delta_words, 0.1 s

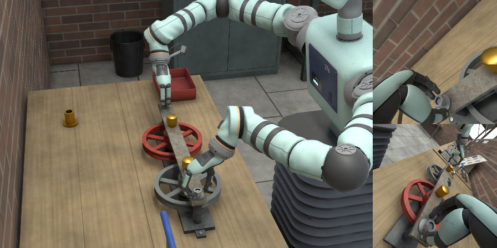R -62 854 1488, 0 100 1, 8 1 -100, 26, tips 14 20 104, 19 59 105, 3 58 105. L 32 856 1054, 1 100 0, 92 -1 40, 28, tips 12 -19 104, 19 -60 105, 3 -60 105. Base. Camera 970, 0 53 85, 100 0 0

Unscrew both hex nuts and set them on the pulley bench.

R right 0 cw 27 open 1t499500500i500501500m501501501 L right 1 near 1 cw 27 close 1t500500501i499501500m501501501
